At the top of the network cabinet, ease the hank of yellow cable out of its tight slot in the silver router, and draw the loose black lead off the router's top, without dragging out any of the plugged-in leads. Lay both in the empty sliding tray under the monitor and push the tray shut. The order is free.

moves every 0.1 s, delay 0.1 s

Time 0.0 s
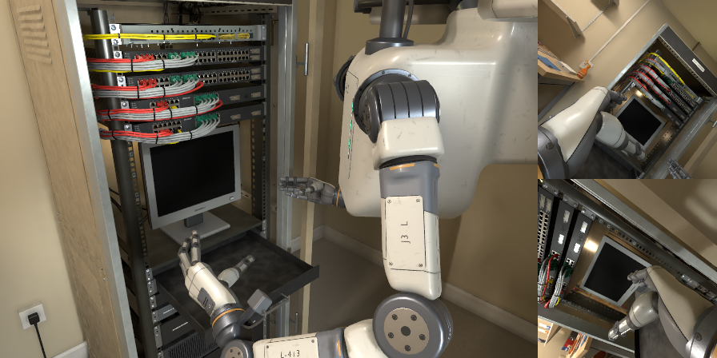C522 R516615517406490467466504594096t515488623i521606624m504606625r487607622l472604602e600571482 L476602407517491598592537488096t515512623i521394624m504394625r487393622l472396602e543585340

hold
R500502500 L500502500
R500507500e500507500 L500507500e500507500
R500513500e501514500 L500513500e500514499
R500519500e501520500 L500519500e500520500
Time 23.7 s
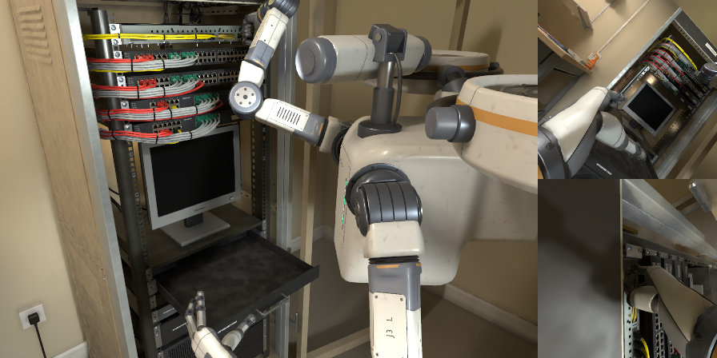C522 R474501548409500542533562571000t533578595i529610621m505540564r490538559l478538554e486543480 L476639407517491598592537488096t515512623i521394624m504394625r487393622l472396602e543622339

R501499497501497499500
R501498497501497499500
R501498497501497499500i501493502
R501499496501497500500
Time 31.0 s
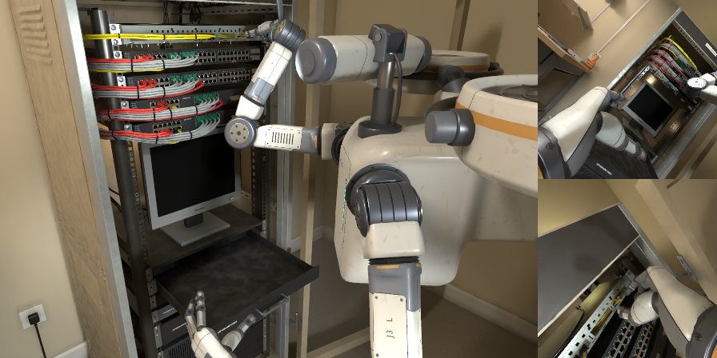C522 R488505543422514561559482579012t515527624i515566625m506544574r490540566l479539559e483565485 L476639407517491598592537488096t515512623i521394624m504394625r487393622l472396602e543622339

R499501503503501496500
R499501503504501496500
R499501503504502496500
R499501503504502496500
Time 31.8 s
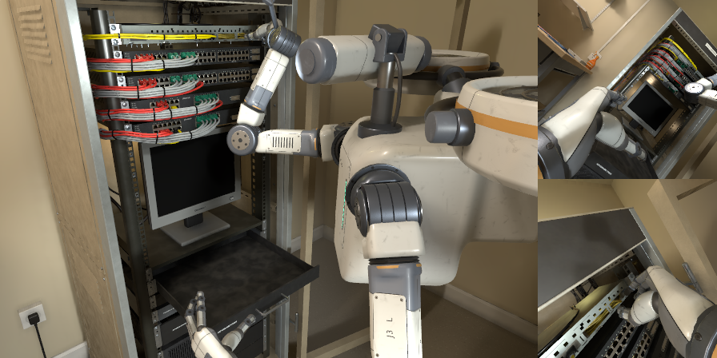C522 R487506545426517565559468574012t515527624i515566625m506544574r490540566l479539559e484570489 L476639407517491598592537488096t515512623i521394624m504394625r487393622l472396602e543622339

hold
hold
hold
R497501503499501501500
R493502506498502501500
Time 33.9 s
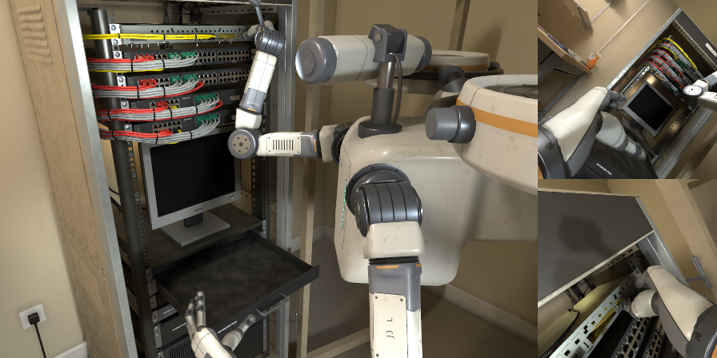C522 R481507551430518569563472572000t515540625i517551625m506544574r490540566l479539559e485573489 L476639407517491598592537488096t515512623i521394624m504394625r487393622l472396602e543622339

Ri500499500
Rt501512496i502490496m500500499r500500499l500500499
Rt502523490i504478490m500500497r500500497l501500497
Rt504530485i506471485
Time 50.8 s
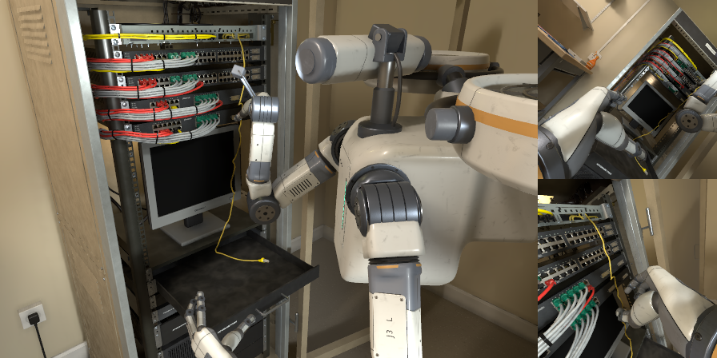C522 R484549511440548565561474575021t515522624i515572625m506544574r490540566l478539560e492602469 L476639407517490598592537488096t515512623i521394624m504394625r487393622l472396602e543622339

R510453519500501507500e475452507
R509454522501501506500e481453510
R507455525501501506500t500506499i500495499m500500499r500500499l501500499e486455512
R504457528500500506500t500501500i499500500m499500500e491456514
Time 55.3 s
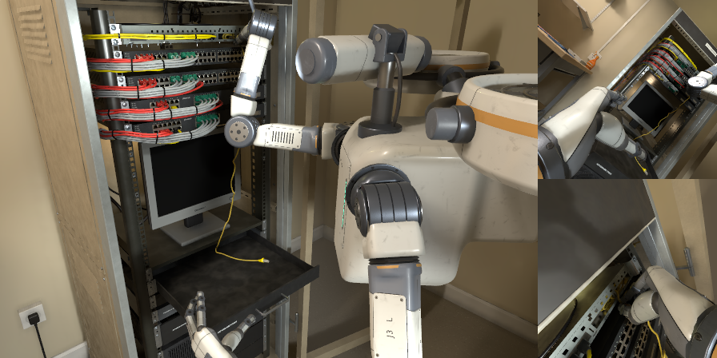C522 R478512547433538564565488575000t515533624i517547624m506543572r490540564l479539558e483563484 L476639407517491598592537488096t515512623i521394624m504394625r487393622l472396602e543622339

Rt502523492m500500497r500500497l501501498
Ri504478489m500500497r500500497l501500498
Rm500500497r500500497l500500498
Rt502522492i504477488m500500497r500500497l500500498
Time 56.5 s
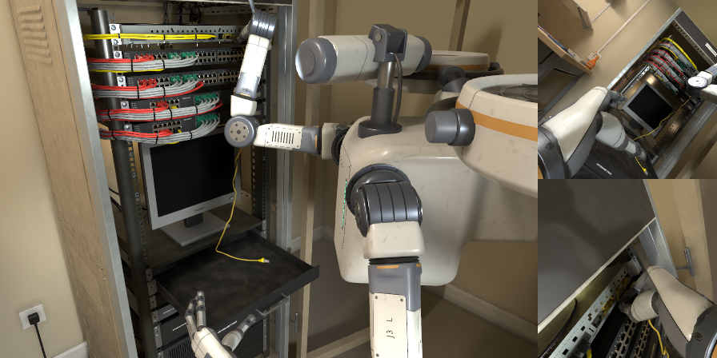C522 R478512547433538564565488575000t515535624i517548625m506545563r490542556l478542551e483563484 L476639407517491598592537488096t515512623i521394624m504394625r487393622l472396602e543622339

hold
hold
R504505494500501499500
R509510488500502499500
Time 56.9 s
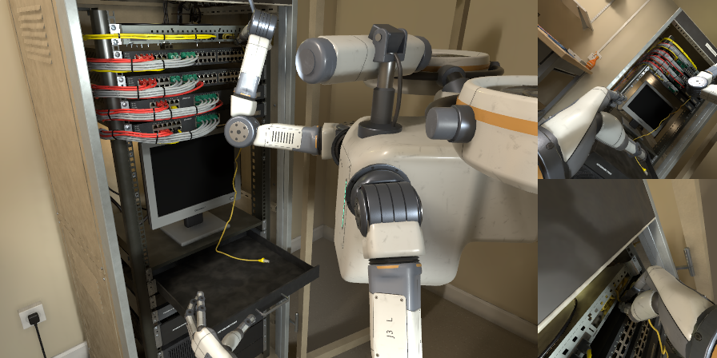C522 R479512546434538564565487575000t515536624i517548625m506545563r490543556l478542551e483564484 L476639407517491598592537488096t515512623i521394624m504394625r487393622l472396602e543622339

R511513484500502498500
R512518483499502497500
R513520481500503497500
R513523479500504496500
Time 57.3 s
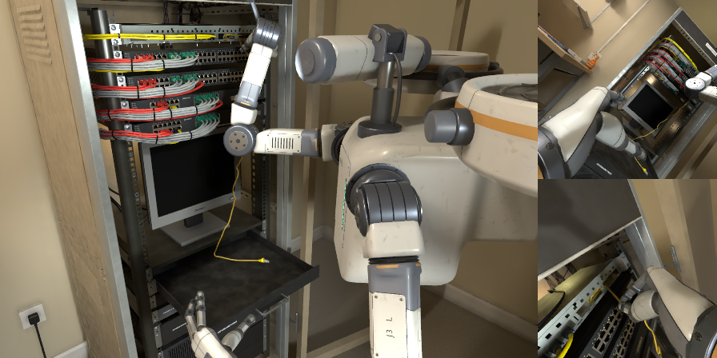C522 R484519540437539567568485572000t516536624i518548625m506545563r490543556l478542551e482570481 L476639407517491598592536488096t515512623i521394624m504394625r487393622l472396602e543622339

R512527478500504495500e502527495
R509530482500503495500t501516495i503483492e504529496
R506533485499503495500t501519494i503480491e506532495
R503534485499503495500t501516495i503482492
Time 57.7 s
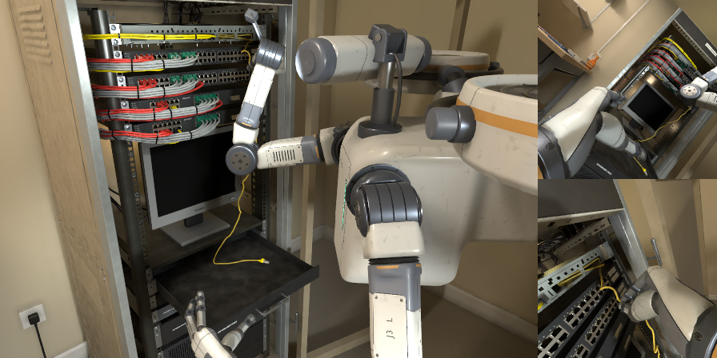C522 R489533531445544571570479568000t515536624i517549625m506545563r490543556l478542551e484582479 L476639407517491598592536488096t515512623i521394624m504394625r487393622l472396602e543622339

R501535486499503495500t501510497i502487495
R500535488499503496500t501511497
R498535489499502496500
R497535489499502495500
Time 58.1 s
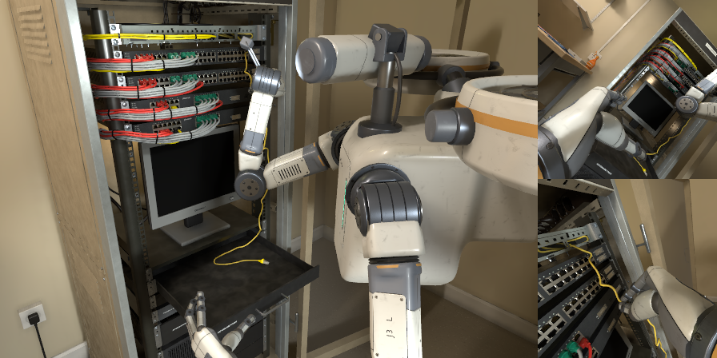C522 R489547526449547573571475566000t515536624i517549625m506545563r490543556l478542551e490598475 L476639407517491598592537488096t515512623i521394624m504394625r487393622l472396602e543622340

R495535489499502495500e522535495
R495536490499501495500
R495535491499500496500
R494535490499499496500
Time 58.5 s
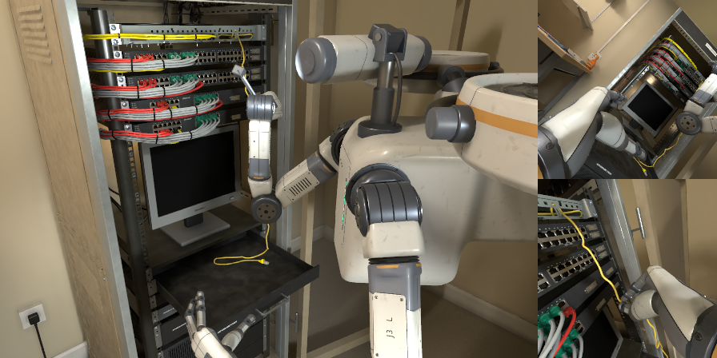C522 R487562521454550573571470564000t515536624i517549625m506545563r490543556l478542551e501613473 L476639407517491598592537488096t515512623i521394624m504394625r487393622l472396602e543622340

R495536489499498496500
R496537490499497496500t501512496i502486494
R499536490499496497500t501514495i503484493e536524497
R502533490499495497500t499511496i499488495e537521499
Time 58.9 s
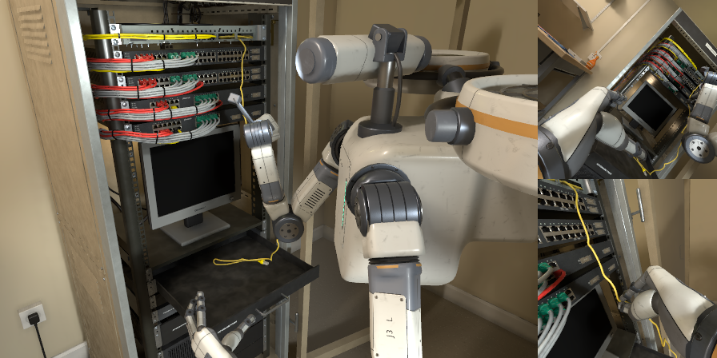C522 R486578517454553571566467567000t518535625i522548625m506545563r490543556l478542551e516624470 L476639407517491598592537488096t515512623i521394624m504394625r487393622l472396602e543622339

R503527492499494498500t498512496
R503521495499495499500
R502512497
hold
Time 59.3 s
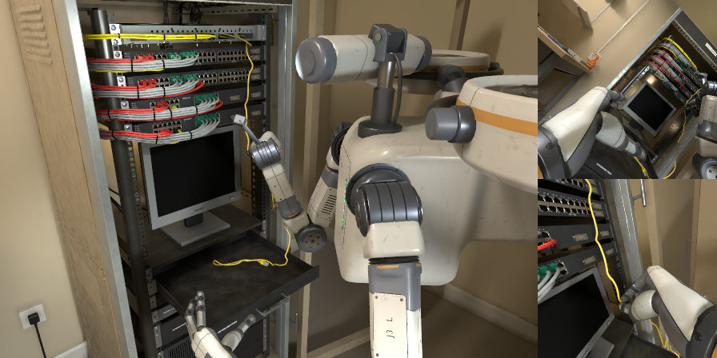C522 R487587514450554568561467572000t515536624i517549625m506545563r490543556l478542551e528629470 L476639407517491598592537488096t515512623i521394624m504394625r487393622l472396602e543622339

hold
hold
hold
R498509497499499498500
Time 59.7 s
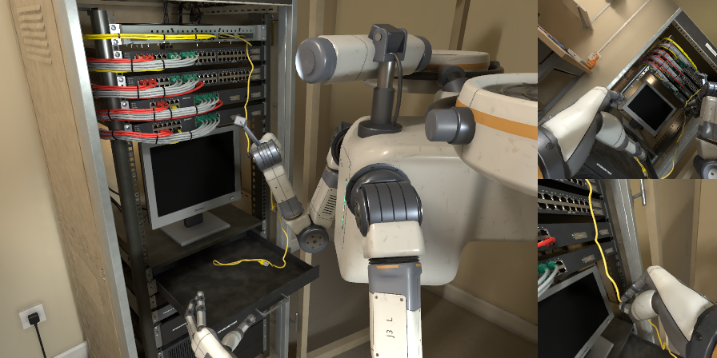C522 R487587514450554568561467572000t515536624i517549625m506545563r490543556l478542551e527629470 L476639407517491598592537488096t515512623i521394624m504394625r487393622l472396602e543622340

R495519493498497497500
R493526491498496496500
R491529489498496496500
R491530489497496496500
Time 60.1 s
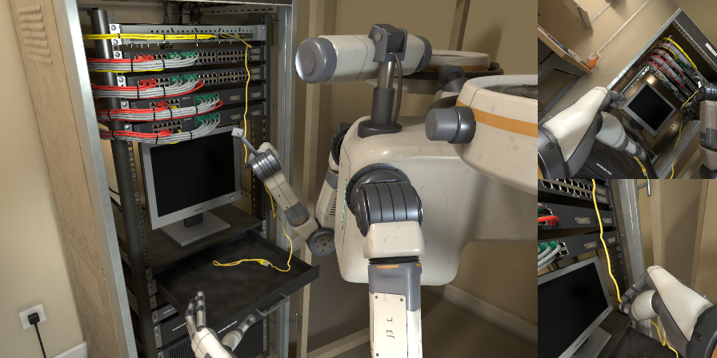C522 R484597510450559564556465575000t515536624i517549625m506545563r490543556l478542551e536632468 L476639407517491598592537488096t515512623i521394624m504394625r487393622l472396602e543622340

R492530489497496496500
R493526491497497496500
R495520493497497497500
R497511496e505501502
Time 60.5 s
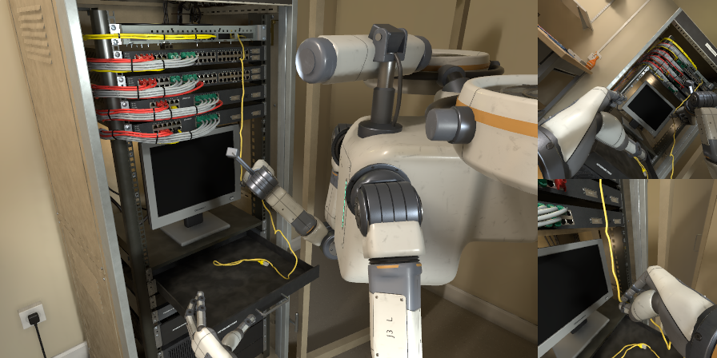C522 R481609506450564559550466579000t515536624i517549625m506545563r490543556l478542551e542632466 L476639407517491598592537488096t515512623i521394624m504394625r487393622l472396602e543622340

hold
hold
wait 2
Rt501509497i502491496m500500501r500500501l500500501
Rt501498499i500505500m500499505r500499502
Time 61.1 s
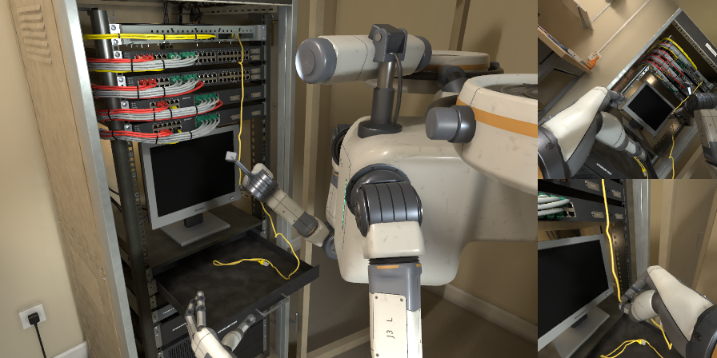C522 R481609506450564558550466580000t515536624i517549625m506545563r490543556l478542551e543633467 L476639407517491598592537488096t515512623i521394624m504394625r487393622l472396602e543622339

Rt500485500i498521501m500499509r500499505l501498504
Rt500481500i497526500m500501507r500498505l501497507
Ri498522500m500501504
Rt500493500i499510499m500500502r500500502
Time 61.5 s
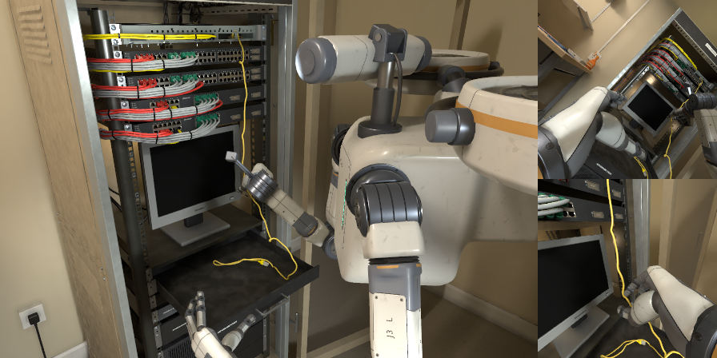C522 R481609506450564558550466580022t515521624i515571626m506545571r490541561l479539557e543633467 L476639407517491598592537488096t515512623i521394624m504394625r487393622l472396602e543622339

Rr500500502l500500502
Rm500499502r500500502
Rr500500502
Rr500500502
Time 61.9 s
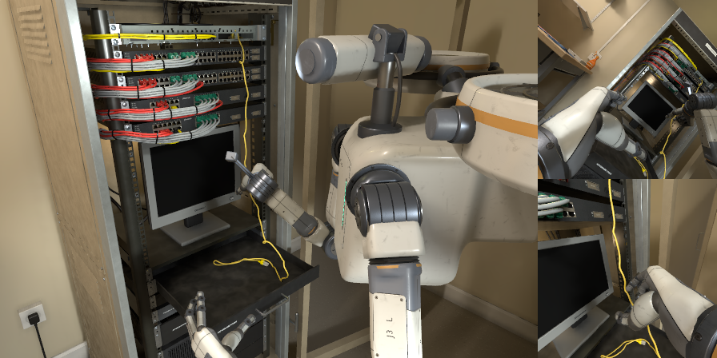C522 R481609506450564558550466580028t515517624i515577625m506544573r490541564l478539559e543633467 L476639407517491598592537488096t515512623i521394624m504394625r487393622l472396602e543622339

hold
Rr500499501
Rr500499501
hold
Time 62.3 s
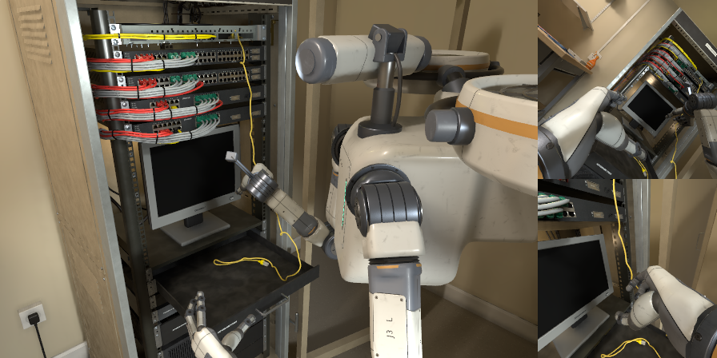C522 R481609506450564558550466580028t515517624i515577625m506544574r490541566l478539559e543633467 L476639407517491598592537488096t515512623i521394624m504394625r487393622l472396602e543622339

hold
hold
R500495501501501500500
R500485504502502501500
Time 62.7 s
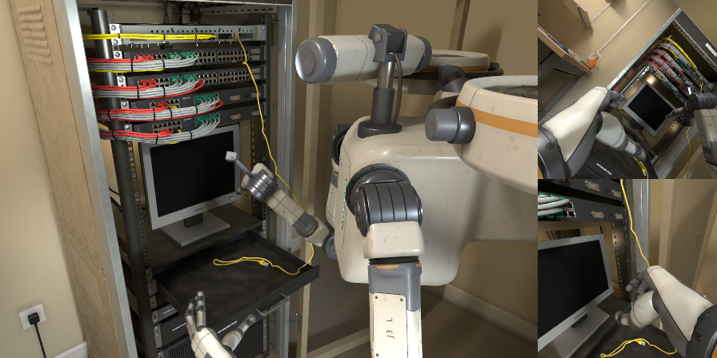C522 R481609506450564559550466580028t515517624i515577625m506544574r490540566l478539559e542633467 L476639407517491598592537488096t515512623i521394624m504394625r487393622l472396602e543622339

R500477507503502503500
R501472508503503504500
R501466508503504503500
R502458508503506504500
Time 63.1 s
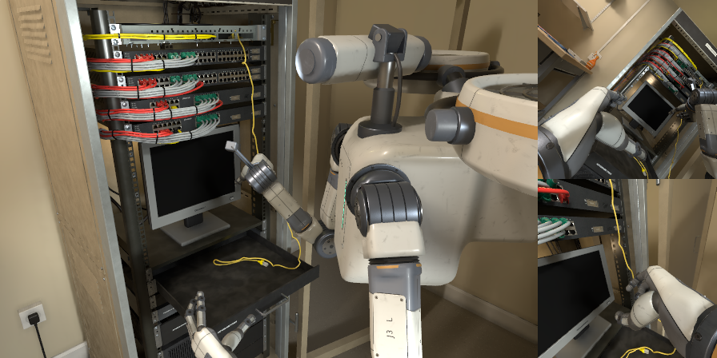C522 R481598509450560563554465576028t515517624i515577625m506544574r490540566l478539559e532631467 L476639407517491598592537488096t515512623i521394624m504394625r487393622l472396602e543622339

R504452507503506505500e454484503
R506448506503506505500e450478503
R508447506502505505500e449471507
R509448506501504505500e450465508
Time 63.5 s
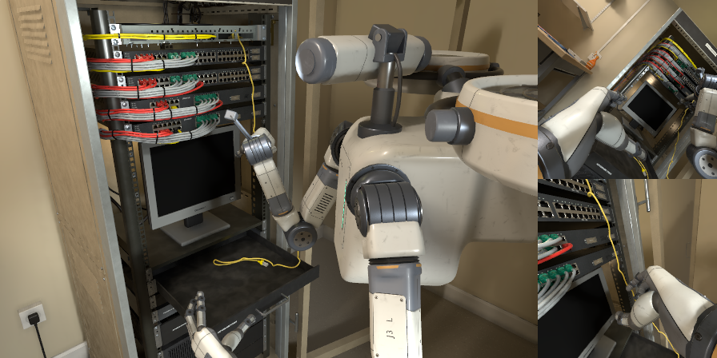C522 R483577512452554569563466570028t515517624i515577625m506544574r490540566l478539559e511621468 L476639407517491598592537488096t515512623i521394624m504394625r487393622l472396602e543622339

R511448508501503506500t501503500i501498500e454460506
R513448510501501506500t501508500i501493500m500500498r500500498l501500499e458455504
R513448513501500507500t500503500i500498500m499500500r499500500l501500500e462451505
R512449515501499507500t501510499i501491499m500500499r500500498l500500499e467448507
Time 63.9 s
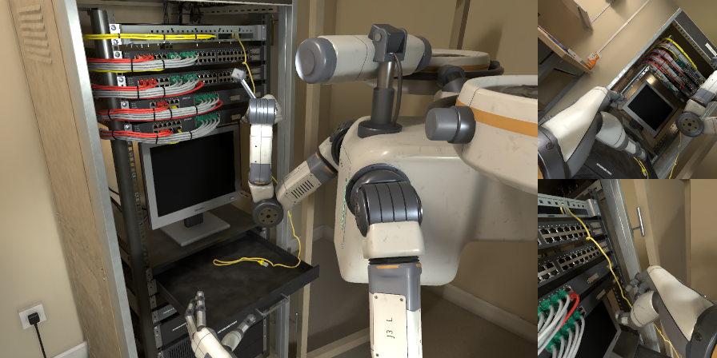C522 R488554516450550571568472568022t515521624i515573625m506544573r490540565l479539559e492602470 L476639407517490598592536488096t515512623i521394624m504394625r487393622l472396602e543622339

R510449518501498507500t500501500i500498500m500500501r500500501l500500501e473445509
R506450520501498507500t500506499i500494499m500500499r500500499l500500499e481445511
R502451522501498507500t499497501i499502501m500500501r500500501l500500501e487448512
R498452524501497507500e492451512
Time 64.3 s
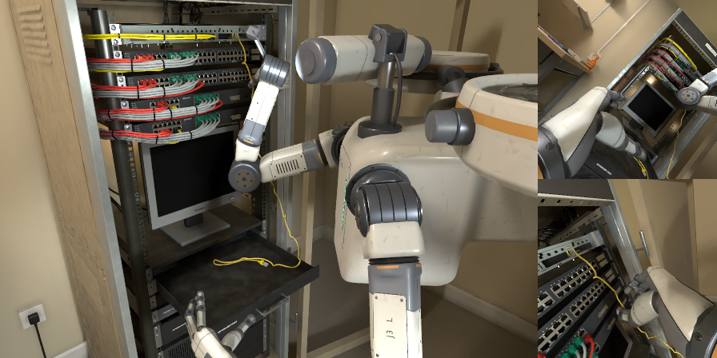C522 R491532524443545569568479570014t516526624i516568624m506543573r490540565l479539559e482578474 L476639407517490598592537488096t515512623i521394624m504394625r487393622l472396602e543622340

R495456525501496507500t500501500i500500501
R493460525501496506500t500499500i500499500
R493468521500497505500t500501500
R494476516500498504500t500499500
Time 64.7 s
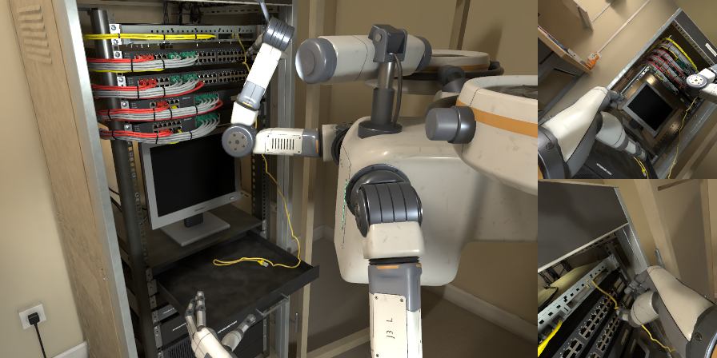C522 R488512536435539565566486574017t515524624i515570625m506543574r490540566l478539560e482561478 L476639407517490598592537488096t515512623i521394624m504394625r487393622l472396602e543622339

R496485510501499503500
R498494504
R499499501
hold
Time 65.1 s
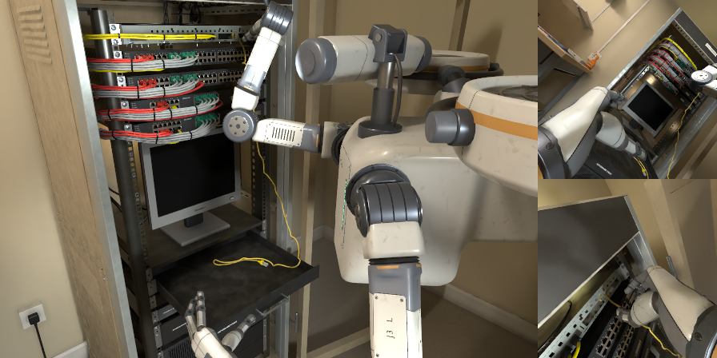C522 R487508539433537564565488575017t515524624i515570625m506543574r490540566l478539560e482558479 L476639407517491598592537488096t515512623i521394624m504394625r487393622l472396602e543622339

hold
hold
hold
R495502505
R489505511500499500500
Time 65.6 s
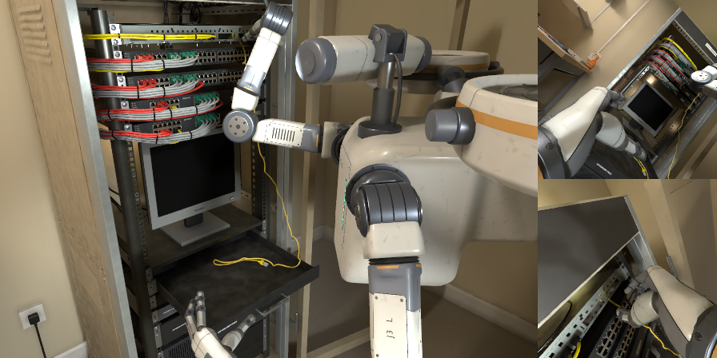C522 R486509539433537565565487575017t515524624i515570625m506543574r490540566l478539560e482559480 L476639407517491598592537488096t515512623i521394624m504394625r487393622l472396602e543622339

R486506514
R486506513
R487506512
R489505511
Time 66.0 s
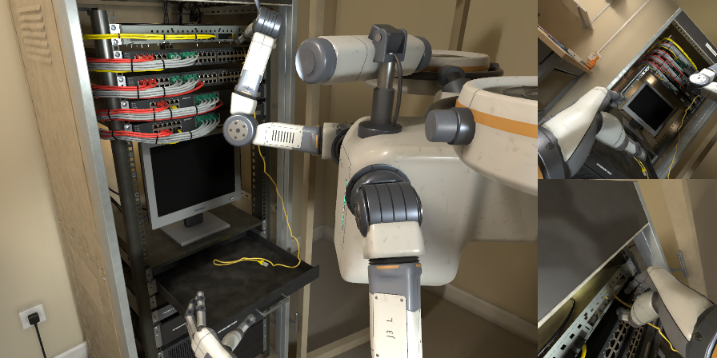C522 R480511545433537564565488575017t515524624i515570625m506543574r490540566l478539560e482562481 L476639407517491598592537488096t515512623i521394624m504394625r487393622l472396602e543622339

R494503507
R498501502
hold
Rt500505500i500495500
hold
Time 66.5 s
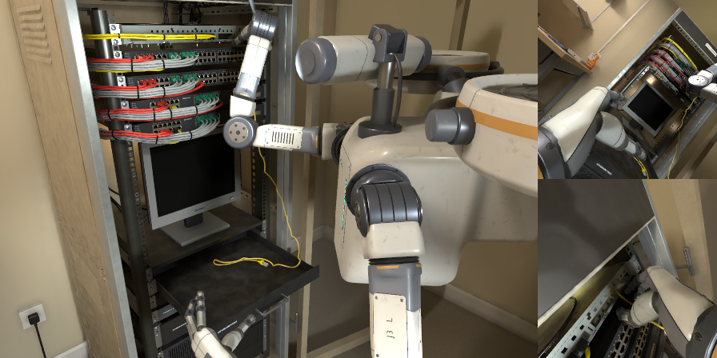C522 R478512547433537564565488575017t515524624i515570625m506543574r490540566l478539560e482563482 L476639407517491598592537488096t515512623i521394624m504394625r487393622l472396602e543622339

Ri500495500
Rt500504500i500495500
Rt500504500i500495500
Ri500495500
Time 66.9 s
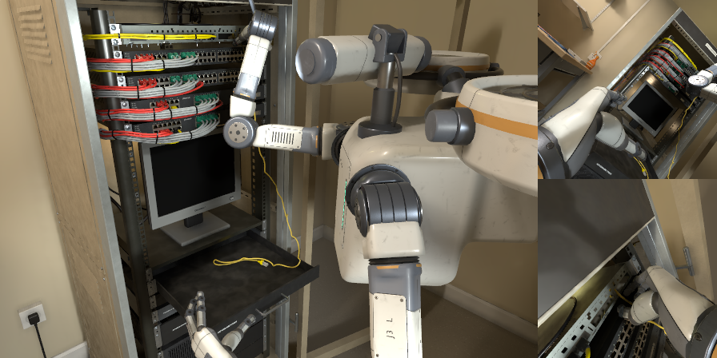C522 R478512547433537564565488575008t515530624i515563626m506543574r490540566l478539560e482563482 L476639407517491598592537488096t515512623i521394624m504394625r487393622l472396602e543622339

Rt500504500i501495500
Rt500504500i501495500
Rt500504500i501494500
Rt499504500i500494500
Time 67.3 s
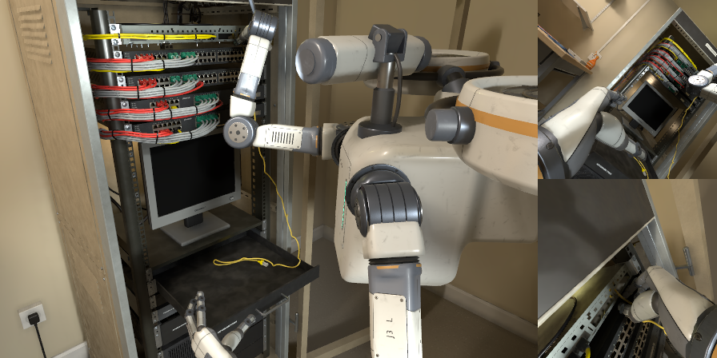C522 R478512547433537564565488575000t516535624i516557626m506543574r490540566l478539560e482563482 L476639407517491598592537488096t515512623i521394624m504394625r487393622l472396602e543622339

Rt499504500i500494499
Rt500505500i501493498
Rt500506500i501493498
Ri500497499
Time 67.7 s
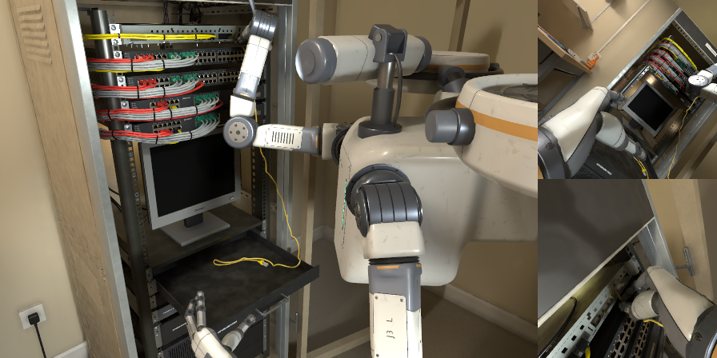C522 R479512547433537564565488575000t515538625i516554626m506543574r490540566l478539560e482563482 L476639407517491598592537488096t515512623i521394624m504394625r487393622l472396602e543622339

Rt501511496i502487496m500500499r500500499l501500499
Rt502521492i504477491m500500497r500500497l501500497
Rt504527487i506469485
Rm500500497r500500497l501500497
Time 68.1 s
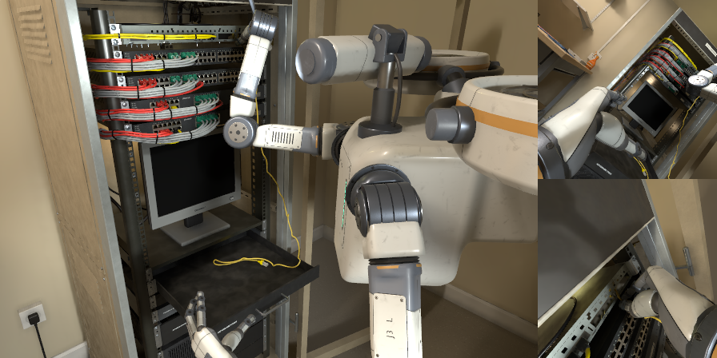C522 R479512547433537564565488575000t515539625i517553626m506543572r490540564l479539558e482563482 L476639407517491598592537488096t515512623i521394624m504394625r487393622l472396602e543622339

Rm500500497r500500497l501501497
Rm500500497
Rm500500497r500500497l500500498
Rm500500497l500500498
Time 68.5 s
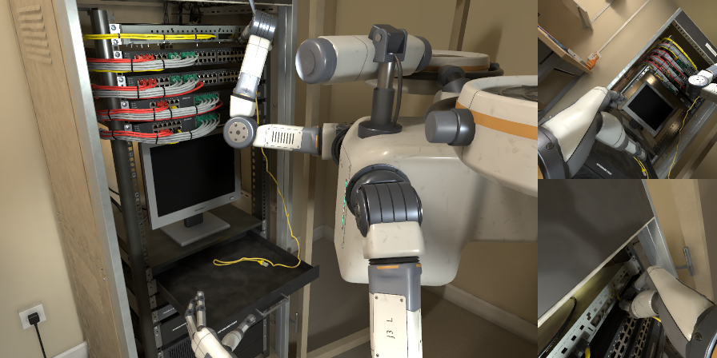C522 R479512547433537564565488575000t515539625i517552626m506544568r490540561l479540555e482563482 L476639407517491598592537488096t515512623i521394624m504394625r487393622l472396602e543622339

Rm500500497r500501497l500500498
Rm500500497l500501498
hold
Rm500501498r500501499l500501499
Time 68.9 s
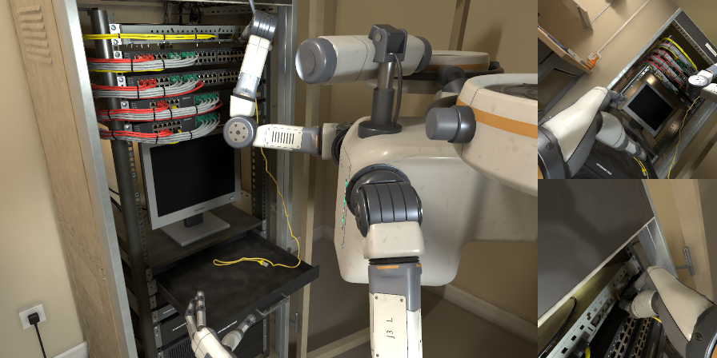C522 R479512547433537564565488575000t515539625i517552626m506544564r490541557l479540552e482563482 L476639407517491598592537488096t515512623i521394624m504394625r487393622l472396602e543622339

Rl500501499
Rm500501499r499501499
Rr499501499
hold
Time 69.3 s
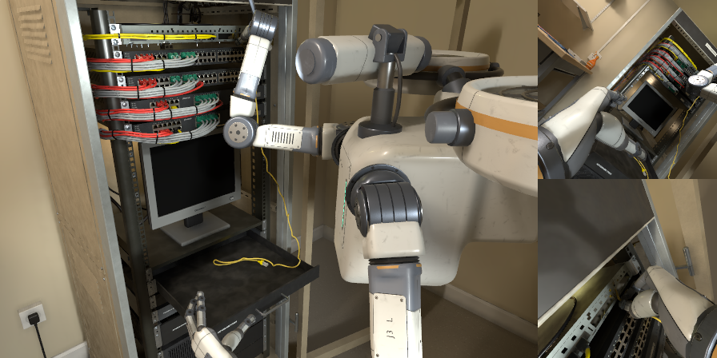C522 R479512547433537564565488575000t515539625i517552626m506545563r490542556l478541551e482563482 L476639407517491598592537488096t515512623i521394624m504394625r487393622l472396602e543622339

Rr500501499
hold
hold
hold
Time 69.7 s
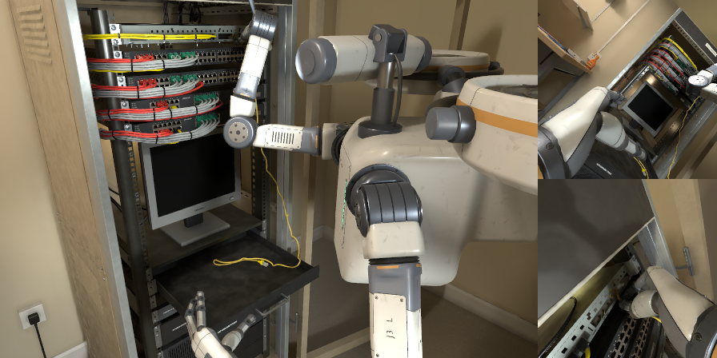C522 R479512547433537564565488575000t515539625i517552626m506545563r490543556l478541551e482563482 L476639407517491598592537488096t515512623i521394624m504394625r487393622l472396602e543622339

hold
hold
hold
R505497501502500500500e502501509
R509495502504500501500e503501512
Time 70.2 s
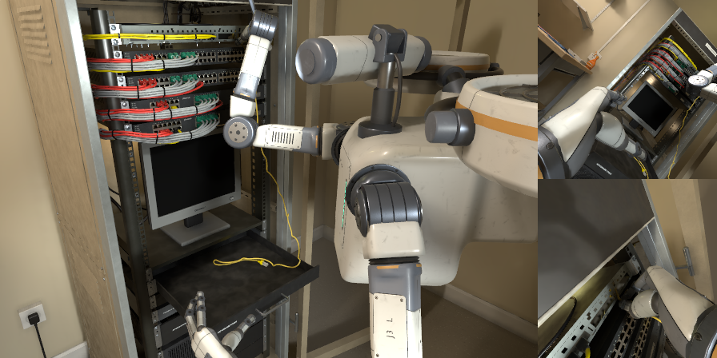C522 R479511547433536564565487575000t515539625i517552626m506545563r490543556l478541551e483563483 L476639407517491598592536488096t515512623i521394624m504394625r487393622l472396602e543622339

R512494503504499502500e503501512
R512493503504499503500e503501512
R513493502504500503500
R513495501505500503500
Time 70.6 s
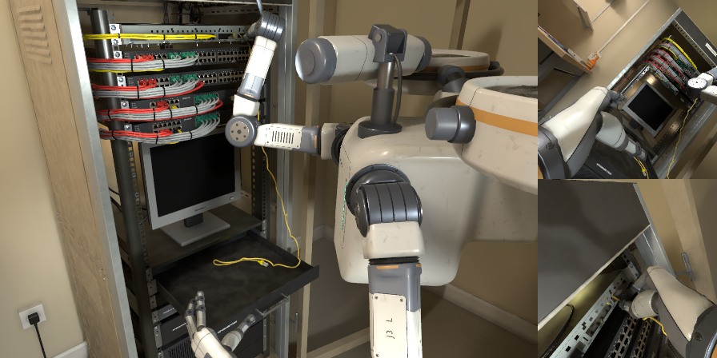C522 R484509548431531566564485575000t515539625i517552626m506545563r490543556l478541551e484563488 L476639407517491598592537488096t515512623i521394624m504394625r487393622l472396602e543622340

R515496499505500503500
R518497496504501503500
R520497494503502504500
R520497493502502504500
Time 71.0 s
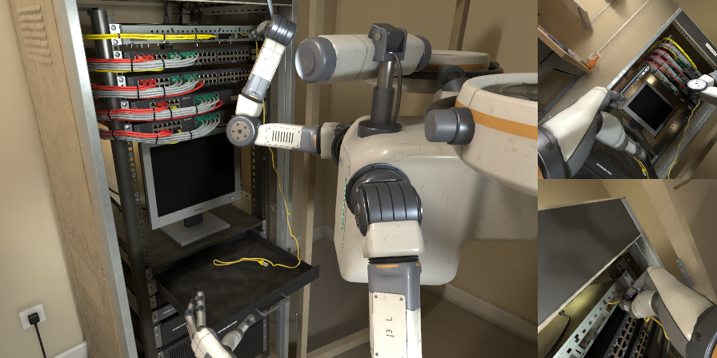C522 R490507547430523568566483573000t515539625i517552626m506545563r490543556l478541551e484564489 L476639407517491598592536488096t515512623i521394624m504394625r487393622l472396602e543622340

R521498492e499492496
R521499492500501501500e499490496
R520499492500502502500e500490497
R520498492499502502500e500489498
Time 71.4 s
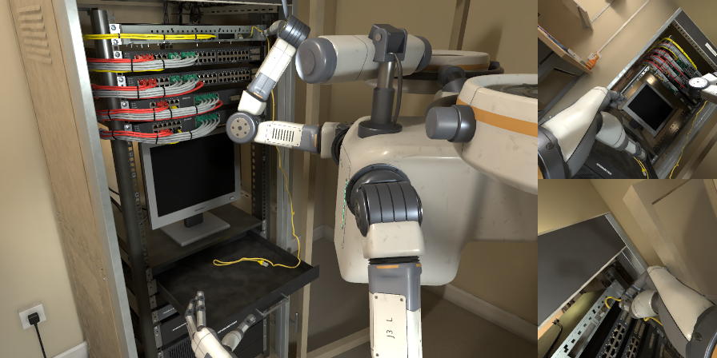C522 R499506544431520570568485572000t515539625i517552626m506545563r490543556l478541551e484560487 L476639407517491598592536488096t515512623i521394624m504394625r487393622l472396602e543622340

R520498492499501502500e502487502
R520498492499501502500e502487502
R520498493500502501500
R519498492500502501500
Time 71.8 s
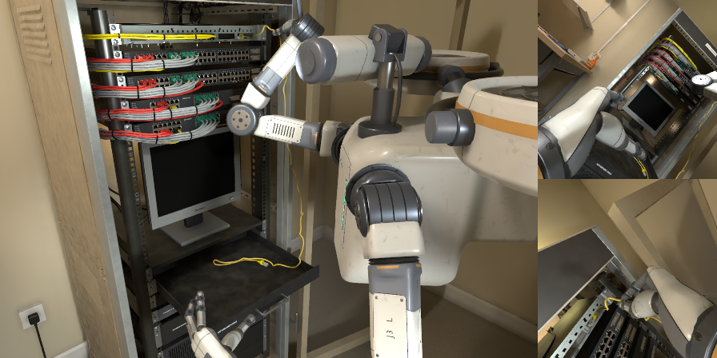C522 R508505541432518571570488570000t515539625i517552626m506545563r490543556l478541551e485554488 L476639407517491598592537488096t515512623i521394624m504394625r487393622l472396602e543622339

R521498492499502502500
R520498492499502502500
R519498493499502501500
R518498493499502501500
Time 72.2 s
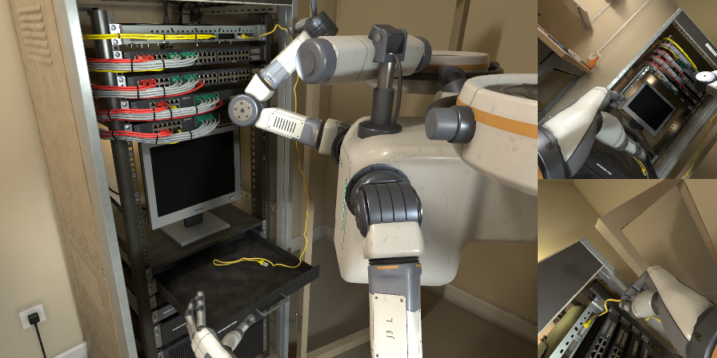C522 R517504538434518573572490568000t515539625i517552626m506545563r490543556l478541551e486548488 L476639407517491598592537488096t515512623i521394624m504394625r487393622l472396602e543622339

R517499494499502501500
R517499494499502501500
R516498494500502502500e503487496
R516498494499502502500e503486494
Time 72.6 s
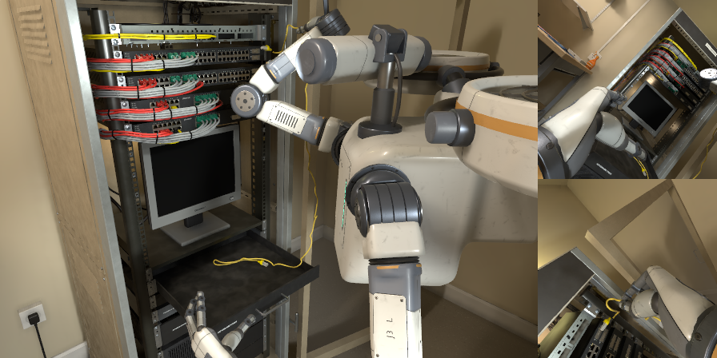C522 R525503535436518574574492566000t515539625i517552626m506545563r490543556l478541551e488542487 L476639407517491598592537488096t515512623i521394624m504394625r487393622l472396602e543622339

R516498494499502501500e504487498
R516498495499503501500
R515498495
R513499495499502501500
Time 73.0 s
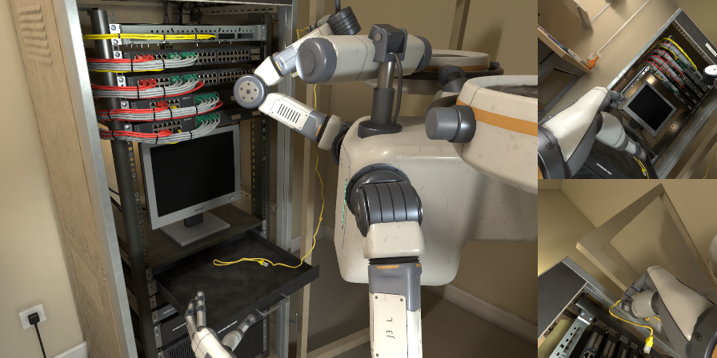C522 R532503533438517577577494564000t515539625i517552626m506545563r490543556l478541551e490536487 L476639407517491598592537488096t515512623i521394624m504394625r487393622l472396602e543622339

R508499497
R503500499
R500500500
hold
